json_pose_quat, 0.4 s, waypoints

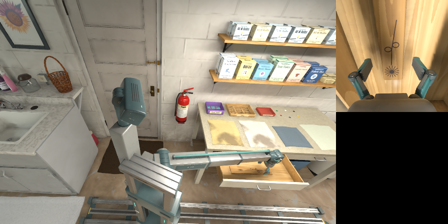R 543 -775 765, -3 8 -100, 93 38 0, 96. Base. Camera -410 -195 1982, 70 28 -66, 40 -91 4
{"arm": {"position": [0.543, -0.775, 0.765], "rotation": [0.035, -0.558, -0.829, -0.024], "gripper": 0.096}, "base": [0.000, 0.000, 0.000]}

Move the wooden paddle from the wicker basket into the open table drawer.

{"arm": {"position": [0.536, -0.759, 0.857]}}
